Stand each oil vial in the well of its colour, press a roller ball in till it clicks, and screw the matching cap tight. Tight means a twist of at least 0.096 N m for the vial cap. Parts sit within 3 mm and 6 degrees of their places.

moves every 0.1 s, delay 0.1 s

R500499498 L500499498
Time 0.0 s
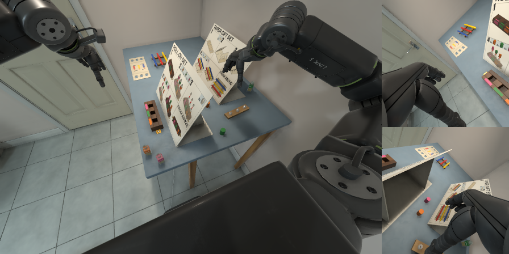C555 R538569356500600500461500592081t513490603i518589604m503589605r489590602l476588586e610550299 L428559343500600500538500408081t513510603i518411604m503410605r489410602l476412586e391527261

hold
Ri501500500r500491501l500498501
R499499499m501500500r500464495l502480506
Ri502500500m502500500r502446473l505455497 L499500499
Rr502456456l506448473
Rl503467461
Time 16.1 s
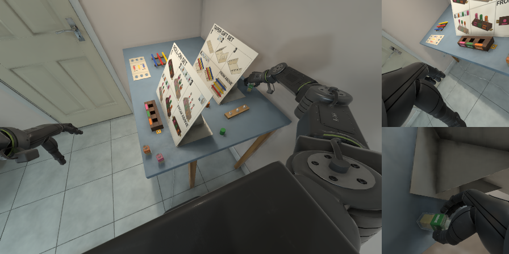C555 R592622416524583551409501542034t512516605i520563605m505563606r492534556l482533549e593566315 L409586294500600500505500400081t513510603i518411604m503410605r489410602l476412586e374544204

Rt500505500i500496500m500495500
Rt500505500i500496500m500494500
R500499499t500505500i500496500m500494500
Rt500505500i500496500m500494500
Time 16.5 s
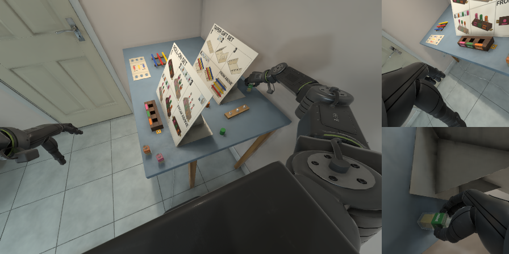C555 R592622416524583551410500543023t512521605i520558605m505557606r492534556l482533550e594565315 L409586294500600500505500400081t513510603i518411604m503410605r489410602l476412586e373544204

Rt500500499i500496500m500500499
Rt500500499i500496500
Rt500507499i500499500m500496499
R500497499t501513497i499498499m500493498r500500498l500500499
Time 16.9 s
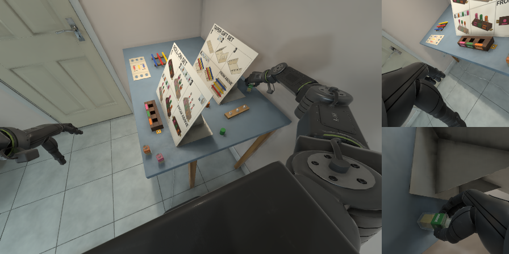C555 R592622416524583551410500543022t512520604i520554605m505556605r492534556l482533550e593566315 L409586294500600500505500400081t513510603i518411604m503410605r489410602l476412586e374544204

R500494499t502517496i499496499m500491498l500500498e500494502
R500491499i499494498r500500497l501500498
R500489499t501515496m500491497l501500498
R500486498t500514496r500500498l501500498
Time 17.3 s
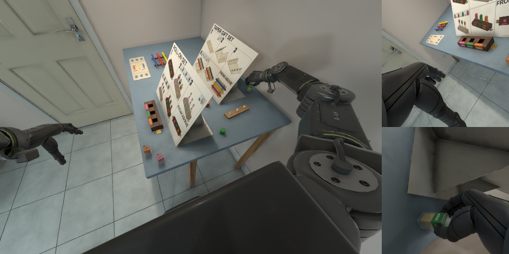C555 R592620416524583551410500543019t513523605i520555605m505555606r492534553l483533548e594564315 L409586294500600500505500400081t513510603i518411604m503410605r489410602l476412586e373544203

R500484498r500500498l500500498
R500486498
Rr500500498l500500498
hold
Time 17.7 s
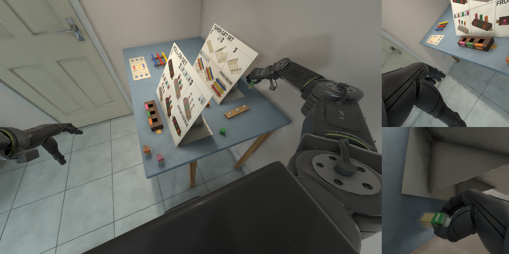C555 R592616416524583551410500543019t513523605i520555605m506555606r492534551l482533546e595562314 L409586294500600500505500400081t513510603i518411604m503410605r489410602l476412586e373544204

Rm499491496r500500498l500501498
hold
hold
R504487491500502500500r500501498l500501499
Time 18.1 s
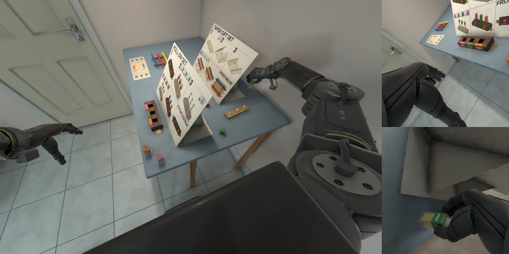C555 R592616416524583551410500543019t513523605i520555605m505554606r492533549l482534544e596561314 L409586294500600500505500400081t513510603i518411604m503410605r489410602l476412586e374544204

R509476482500503500500
R516463468500504500500
R519456458500503500500
R519451451r500501499l500501500
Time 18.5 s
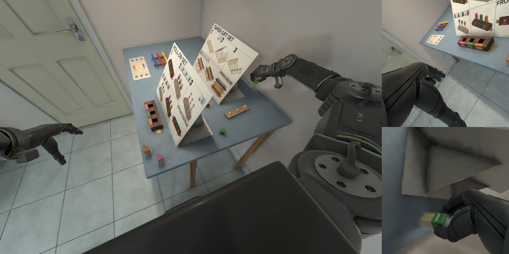C555 R595608410526583550411500546019t513523605i520555605m505554606r492534548l482534543e602557308 L409586293500600500505500400081t513510603i518411604m503410605r489410602l476412586e374544203

R516450449
R510449448 L499500499
R503448449
R493446450499499501500
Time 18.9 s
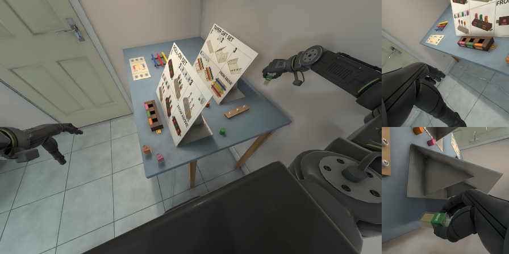C555 R600593394527582550412500547019t513523605i520555605m505554606r492535547l482535543e615550292 L409586294500600500505500400081t513510603i518411604m503410605r489410602l476412586e373544204

R484446453499498501500
R472448458e510495470
R461451464499497500500
R451455471499497500500t499514496r499501500
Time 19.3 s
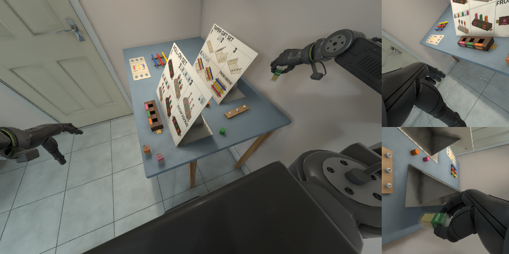C555 R594576380525583550411500546019t513523605i520555605m505554606r492535547l482535543e620546278 L409586294500600500505500400081t513510603i518411604m503410605r489410602l476412586e373544204

R444459477499496500500
R439463482
R436467486500497501500
R434470489500497501500
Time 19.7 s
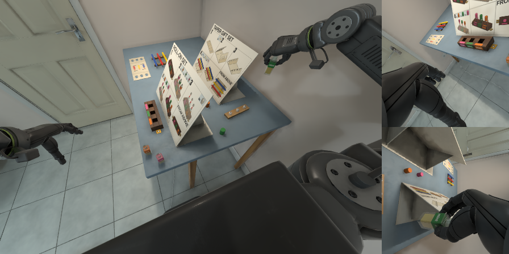C555 R577563372524583550410501543019t512523605i520555605m505554606r491536547l482535543e620546278 L409586294500600500505500400081t513510603i518411604m503410605r489410602l476412586e373544204

R433473491
R431476493500498500500
R430479495
R429482496
